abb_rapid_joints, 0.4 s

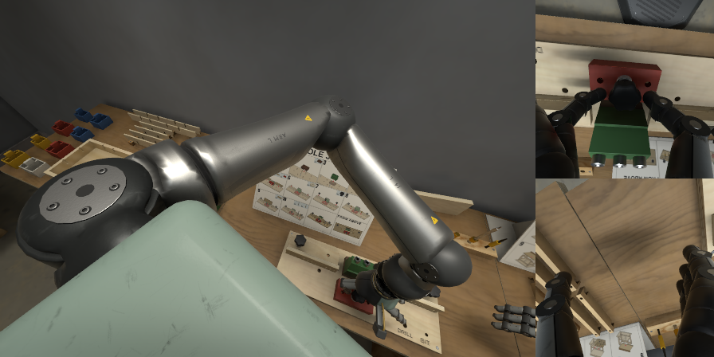R joints 101 59 -124 91 -65 5 31, 519 -432 121, 0 0 -100, 0 100 0, 126, tips 0 -75 145, 23 74 147, 0 74 147, -23 74 147. L joints 85 -5 -109 103 -73 -9 128, 343 -83 92, 0 0 -100, -35 94 0, 44, tips 0 31 144, 23 -103 129, 0 -30 147, -23 -101 131. Torso joints 853. Base. Head 42 53. Camera 111 46 732, 45 41 -80, 67 -75 0
T_ROB_R: MoveAbsJ [101.1,58.9,-124.4,90.8,-64.9,5.2,31.2], vmax, fine, tool0;
T_ROB_R: g_MoveTo 126.1;
T_ROB_R: Set_thumb [0.0,-75.4,145.1];
T_ROB_R: Set_index [23.0,73.7,146.7];
T_ROB_R: Set_middle [0.0,73.7,146.7];
T_ROB_R: Set_ring [-23.0,73.7,146.7];
T_ROB_L: MoveAbsJ [85.5,-5.0,-109.0,102.9,-72.9,-8.6,128.0], vmax, fine, tool0;
T_ROB_L: g_MoveTo 43.5;
T_ROB_L: Set_thumb [0.0,31.4,144.5];
T_ROB_L: Set_index [23.0,-102.5,129.2];
T_ROB_L: Set_middle [0.0,-29.8,146.6];
T_ROB_L: Set_ring [-23.0,-100.6,131.0];
Set_torso [853.1];
Set_base [0.0,0.0,0.0];
Set_head [41.7,52.6];

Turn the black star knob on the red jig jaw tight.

T_ROB_R: Set_thumb [0.0,-75.3,145.1];
T_ROB_R: Set_index [23.0,73.6,146.8];
T_ROB_R: Set_middle [0.0,73.6,146.8];
T_ROB_R: Set_ring [-23.0,73.6,146.8];
T_ROB_L: MoveAbsJ [85.4,-5.0,-109.0,102.9,-73.0,-8.6,128.0], vmax, fine, tool0;
T_ROB_L: g_MoveTo 40.1;
T_ROB_L: Set_thumb [0.0,28.9,144.5];
T_ROB_L: Set_index [23.0,-102.8,129.4];
T_ROB_L: Set_middle [0.0,-26.3,146.6];
T_ROB_L: Set_ring [-23.0,-103.3,128.3];
Set_head [41.6,52.6];
